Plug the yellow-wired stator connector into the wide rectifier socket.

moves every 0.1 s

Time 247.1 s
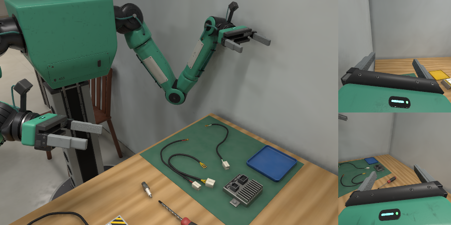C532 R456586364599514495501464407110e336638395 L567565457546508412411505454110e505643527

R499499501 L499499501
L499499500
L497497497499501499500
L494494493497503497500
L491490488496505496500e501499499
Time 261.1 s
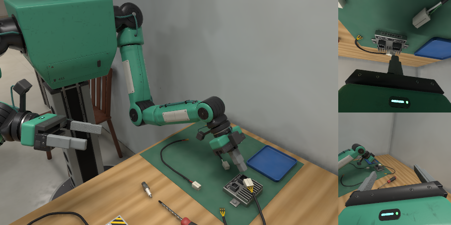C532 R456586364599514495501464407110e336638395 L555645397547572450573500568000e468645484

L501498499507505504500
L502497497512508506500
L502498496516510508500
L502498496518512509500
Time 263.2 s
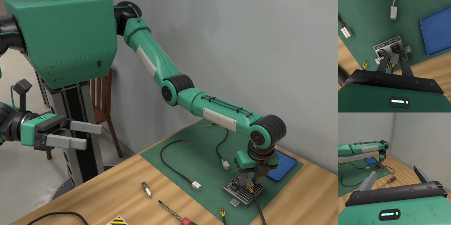C532 R456586364599514495501464407110e336638395 L558651390498599512598500517036e503604458

L500500501500500500495
L500502501500499500500
L499504500
L499503500499499500500
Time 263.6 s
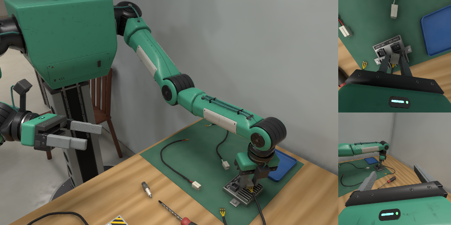C532 R456586364599514495501464407110e336638395 L558653389498599512598500519031e504604458

hold
hold
L500499502500500500469
hold
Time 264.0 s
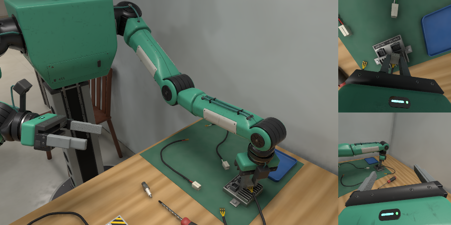C532 R456586364599514495501464407110e336638395 L558653389498599512598500519023e504604458

hold
hold
L499498502
L499494501499500499500
L500489501497500497500
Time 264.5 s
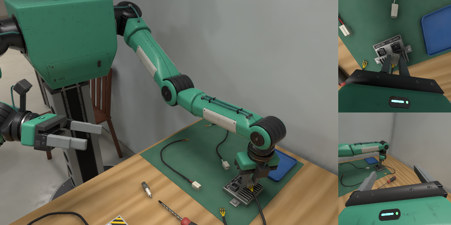C532 R456586364599514495501464407110e336638395 L558651389499599511598499519022e503604458

L500481500494501495500
L500473500491502493500
L500469499489503491500
L500467499488504490500
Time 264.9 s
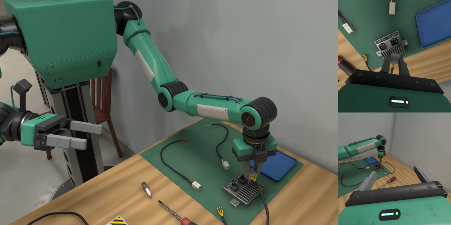C532 R456586364599514495501464407110e336638395 L558640388511599496598490516022e500613462

L500466500489506489500
L500465500490507489500
L499464500492509490500
L497465501494510490500
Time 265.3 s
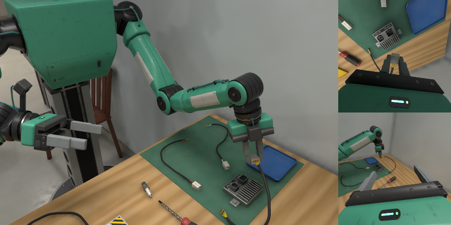C532 R456586364599514495501464407110e336638395 L557624388525595480597476507022e499619466

L497465501494511490500
L498467501495511490500
L499475502497508493500
L498484502498505495500
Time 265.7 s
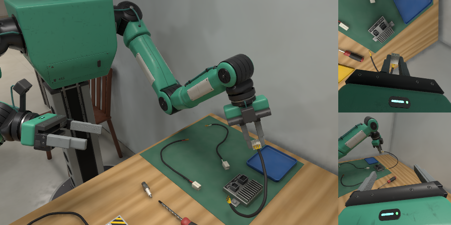C532 R456586364599514495501464407110e336638395 L557612388534589471593463495022e500620468

L499492501
hold
hold
hold
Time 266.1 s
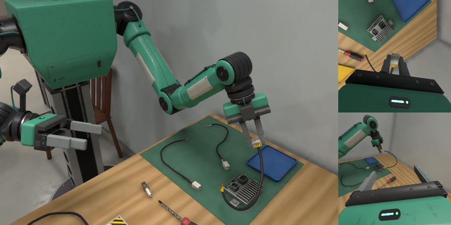C532 R456586364599514495501464407110e336638395 L556611388535589470592462495022e501620469

hold
hold
hold
hold
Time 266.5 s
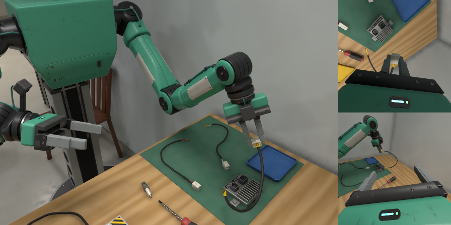C532 R456586364599514495501464407110e336638395 L556611388535589470592462495022e501620469

hold
hold
hold
hold
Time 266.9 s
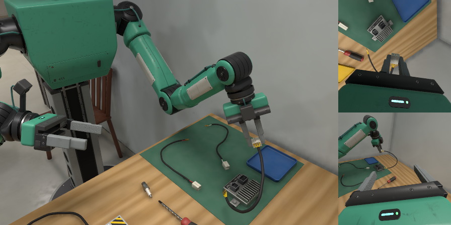C532 R456586364599514495501464407110e336638395 L556611388535589470592462495022e501620469

hold
hold
hold
hold
hold
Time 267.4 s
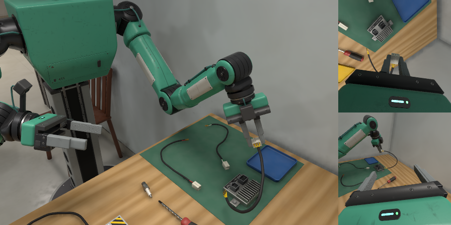C532 R456586364599514495501464407110e336638395 L556611388535589470592462495022e501620469

L499499502501504499500
L498498502502508497500e501501502
L497498503504514494500
L495497504507519491500
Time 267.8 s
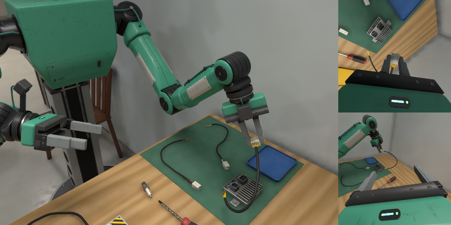C532 R456586364599514495501464407110e336638395 L556611388536588469589458482022e502620470

L495497505508522491500
L494497505508523491500
L494498505508523491500
L493499505509523491500
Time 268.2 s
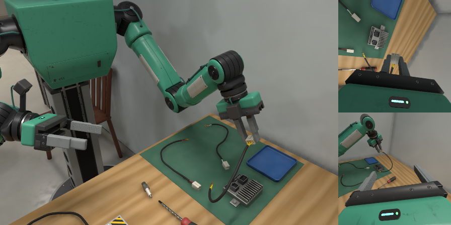C532 R456586364599514495501464407110e336638395 L553610390538587468570450448022e507621476

L492499505509523491500
L491499505509523491500
L491499506509523492500
L490500506509523492500
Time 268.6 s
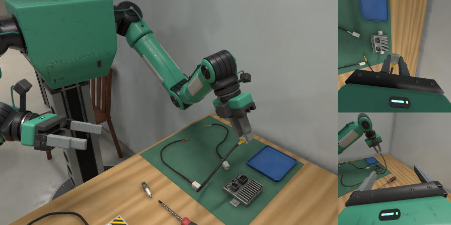C532 R456586364599514495501464407110e336638395 L549610392539586466539452422022e512621482

L490501506509524492500e508500511
L490502506508524493500
L490502506508523494500
L490503506509524493500
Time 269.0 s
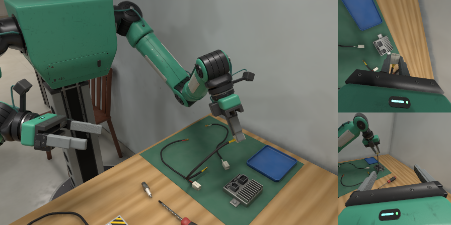C532 R456586364599514495501464407110e336638395 L545611394536586464503461408022e516621487

L489506506509524494500
L488510506509524495500
L488516507510523496500
L488523508511523498500
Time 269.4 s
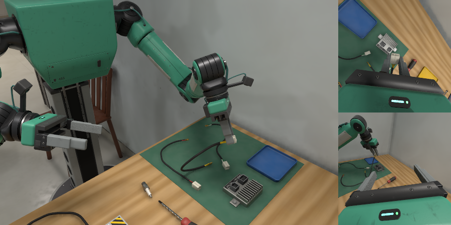C532 R456586364599514495501464407110e336638395 L540616396531588465466476409022e521620493

L488529508511521501500e502504509
L489534507511518503500e498505505
L491541506512513505500e496505502
L493547506513508508500e494505498
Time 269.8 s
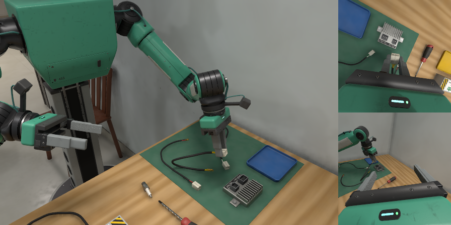C532 R456586364599514495501464407110e336638395 L535632399519595474443489419022e521622496

L494549506514504510500e492505493
L495546506513502510500e492504490
L496540505512501509500
L497533504510501508500
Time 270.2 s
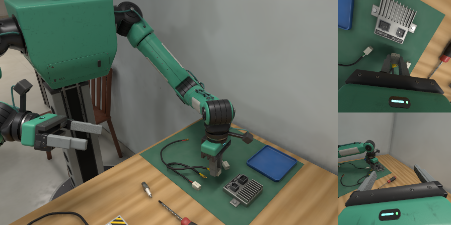C532 R456586364599514495501464407110e336638395 L533653401504600493440497420022e517624493

L498523503507500505500
L498515502504500503500
L499508502
L500504502501500501500
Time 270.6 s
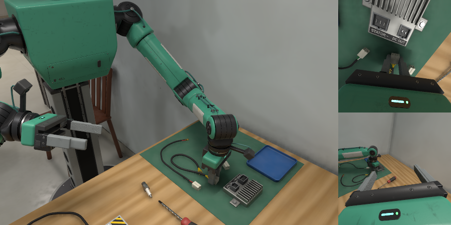C532 R456586364599514495501464407110e336638395 L533661401498600500440499420022e516624491

hold
L500501501500500500515
hold
hold
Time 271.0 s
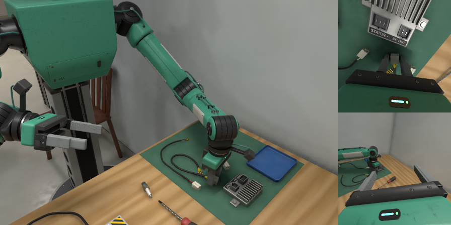C532 R456586364599514495501464407110e336638395 L533661401497600501440499420038e516624491

hold
L499498501499500499500
L499498501496500494500
L500498501492500488500
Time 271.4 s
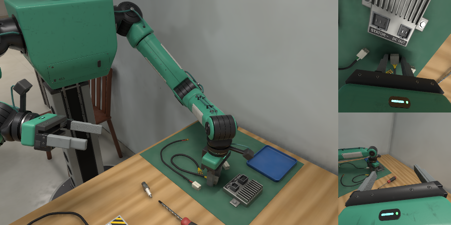C532 R456586364599514495501464407110e336638395 L533661401501600498440499420037e516625492

L500497502488500483500
L499497502485500480500
L499497502483500479500e496516531
L499497502483500478500
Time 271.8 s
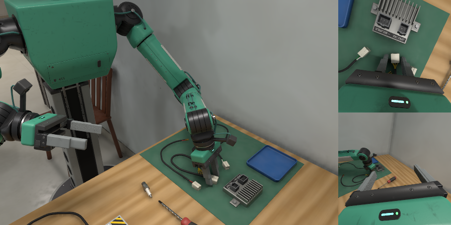C532 R456586364599514495501464407110e336638395 L533660402529593478440499420037e515631505

L499498502484500478500
L499498501485500479500
L498498501487501482500
L499499501489501486500
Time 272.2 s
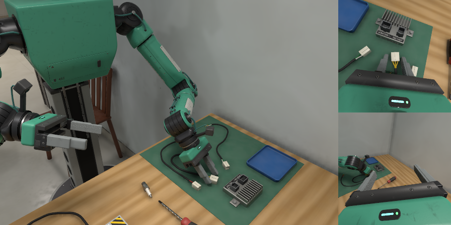C532 R456586364599514495501464407110e336638395 L532659402555573459440500420037e514635516

L499501501492500491500
L499503501496500495500
hold
hold
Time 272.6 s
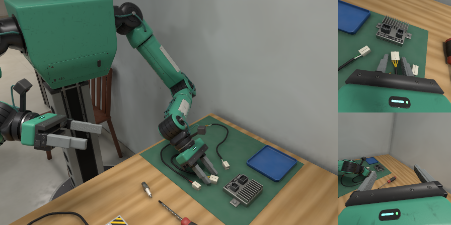C532 R456586364599514495501464407110e336638395 L532660402561564453440499420037e513637519

L500500501500494500497
L499498501500489500494
L499498500501487500500
L499499500501487500500e485506480
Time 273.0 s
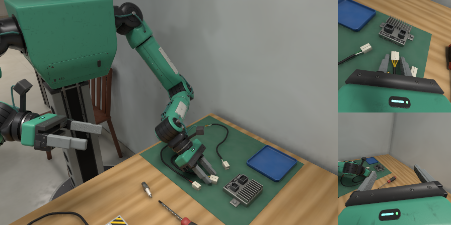C532 R456586364599514495501464407110e336638395 L532660402567564462451499413031e509639514

L499499501500492500500
L499499502500497500500
hold
L500499501500500500469
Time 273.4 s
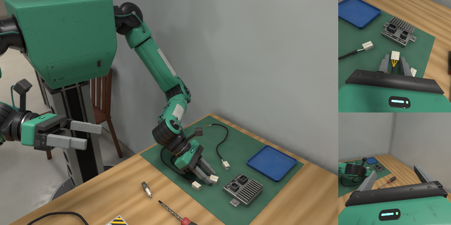C532 R456586364599514495501464407110e336638395 L531660402569564467457500410031e506640511

hold
hold
hold
L500498501
L500493501
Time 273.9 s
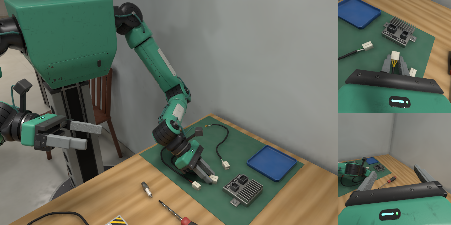C532 R456586364599514495501464407110e336638395 L531660402569564467457500410022e506640511

L500485501
L500472502498498501500
L501461504497497502500
L503454504495496503500
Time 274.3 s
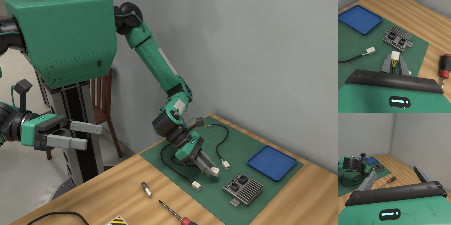C532 R456586364599514495501464407110e336638395 L532648403569564467459497409022e509638510

L504452504493494503500
L505456503491492504500
L507460502489491506500
L508465500488490506500e496498486
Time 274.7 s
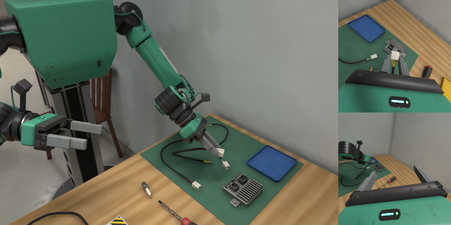C532 R456586364599514495501464407110e336638395 L534630404568565466470482406022e510635505

L509466500487489506500e494499484
L509467500487489506500
L508469500488490506500
L506477501491493504500
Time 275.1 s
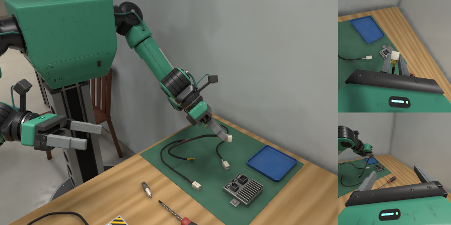C532 R456586364599514495501464407110e336638395 L538615403567565464488462408022e509634499

L504485501494495503500
L502493501
hold
hold
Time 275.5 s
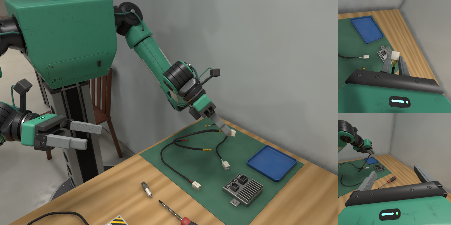C532 R456586364599514495501464407110e336638395 L539612403567565464493457410022e508633496

hold
hold
hold
hold
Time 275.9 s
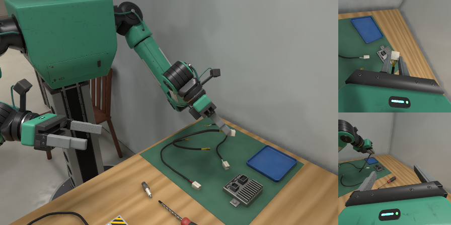C532 R456586364599514495501464407110e336638395 L539612403567565464493457410022e508633497

hold
hold
hold
hold
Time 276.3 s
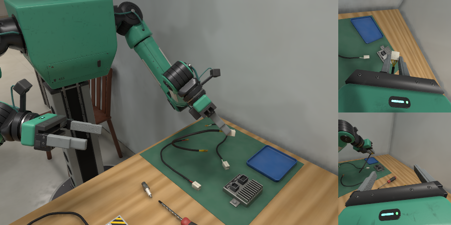C532 R456586364599514495501464407110e336638395 L539612403567565464493457410022e508633497

hold
hold
hold
hold
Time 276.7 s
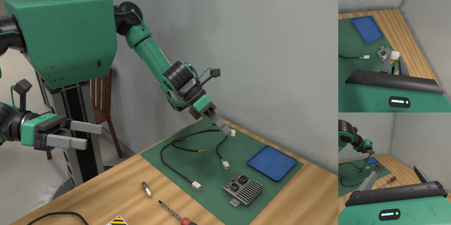C532 R456586364599514495501464407110e336638395 L539612403567565464493457410022e508633497

hold
hold
L500499501498498501500
L500499501495497503500
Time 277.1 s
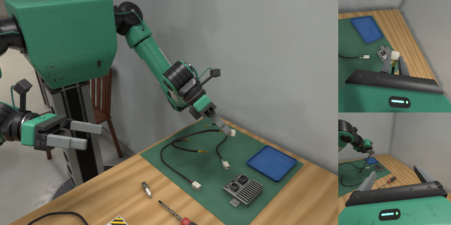C532 R456586364599514495501464407110e336638395 L539612403567565464494456410022e508634496

L500499501492494505500
L501499500490491507500
L503500499487489509500
L504500499485487510500
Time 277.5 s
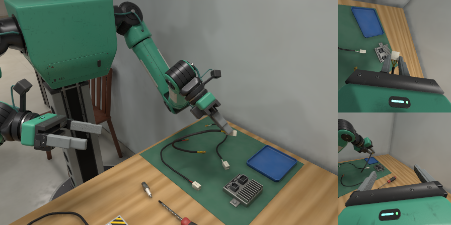C532 R456586364599514495501464407110e336638395 L540612403565566462510443418022e503636495

L505500499485486510500
L507500499485486511500
L508501499485486511500
L509502498485486511500e481505489
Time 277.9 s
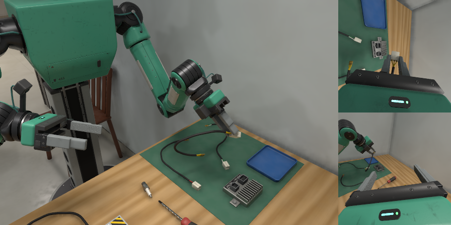C532 R456586364599514495501464407110e336638395 L543612402562568460536430438022e496639491

L509505498485486511500
L510508498486486512500
L511512498486486512500
L511514497486486511500
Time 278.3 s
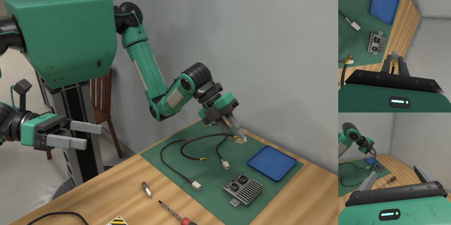C532 R456586364599514495501464407110e336638395 L548616400558570458560428464022e488640487

L510516498486485511500
L509518498487485512500
L508520498487486512500
L508520498487485512500
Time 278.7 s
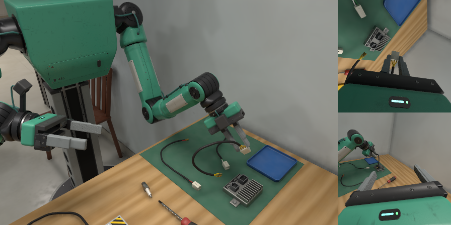C532 R456586364599514495501464407110e336638395 L553625399555571456577437494022e481642484

L508520499487485512500
L506521499488485512500
L504521500488485513500
L503520500488484513500e481498489
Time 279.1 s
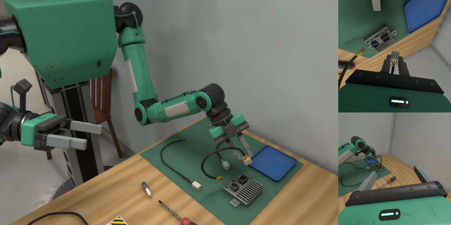C532 R456586364599514495501464407110e336638395 L556634398551573454586455523022e473643481

L502518500488484513500e485499492
L500516500489485512500e496501499
L500514501489485513500e500501502
L500510501489485513500e503501503
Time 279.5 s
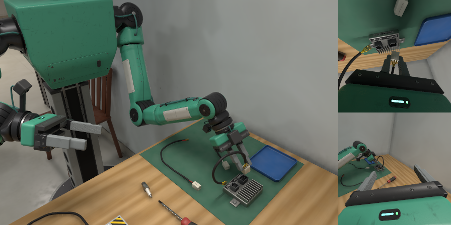C532 R456586364599514495501464407110e336638395 L556642397547575453584478550022e469643480

L499507501490486512500e501500500
L499506502492488510500e501500500
L500503501495491507500e503500501
L500501501497495504500e505500502
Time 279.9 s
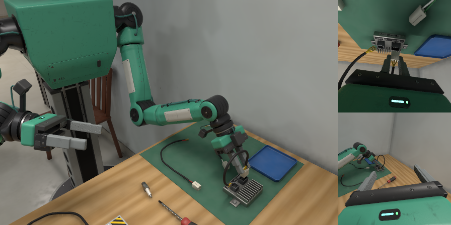C532 R456586364599514495501464407110e336638395 L556645397544576452575498566022e470643480

L500499501498498502500
hold
hold
hold
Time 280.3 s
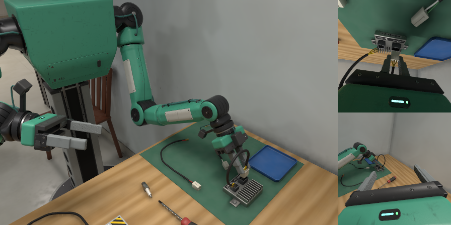C532 R456586364599514495501464407110e336638395 L556645397544576452574500567022e470643481

hold
hold
L500501502
L500502502499499500500
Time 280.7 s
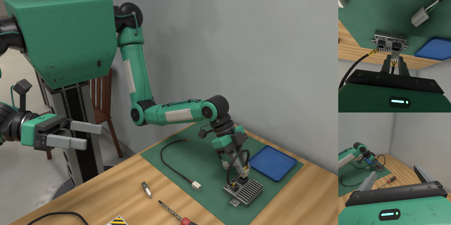C532 R456586364599514495501464407110e336638395 L556645397544576452574500567022e470643481

L500503502
L500503502499500500500
L500504502
L500504501
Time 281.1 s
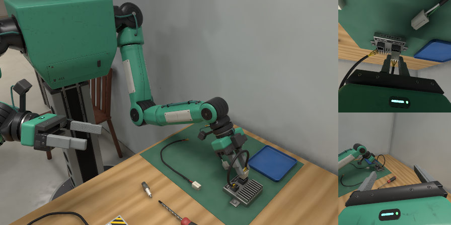C532 R456586364599514495501464407110e336638395 L556647397544575451573501568022e469644482

L500504501
L500504501
L500506501
L500507501
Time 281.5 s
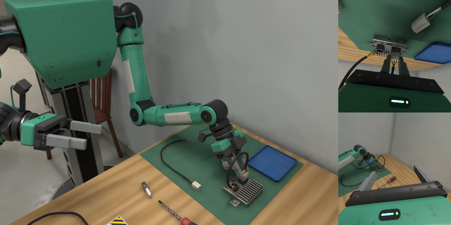C532 R455586364599514495501464407110e336638395 L556649397544575451573501568022e469644483

L500505501
hold
hold
L500502501501500501510
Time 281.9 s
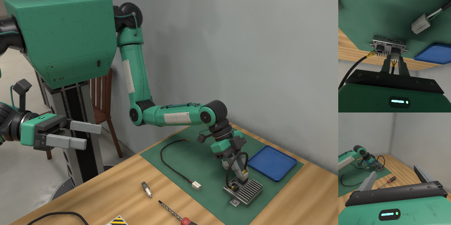C532 R455586364599514495501464407110e336638395 L556650397545575451573501568022e469645483

L500500502501500501508
L500497501
L499495501
L501490499
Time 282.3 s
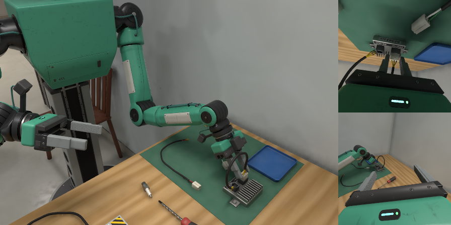C532 R456586364599514495501464407110e336638395 L556649397544576452573501568030e469645482

L503486498
L503490499
hold
hold
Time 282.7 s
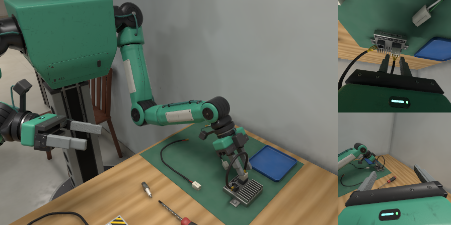C532 R456586364599514495501464407110e336638395 L557646397544576452573501568030e471643481

hold
L500499501499500500487
hold
L500499501500500500500
L500500501
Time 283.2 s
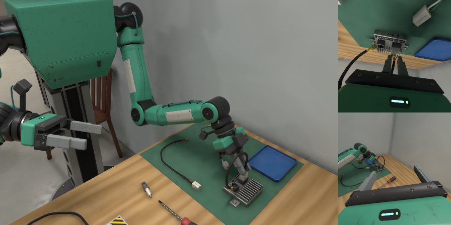C532 R456586364599514495501464407110e336638395 L557646396544575451573501568017e470643481

L500502501
L500505501
L499506501
L499509501
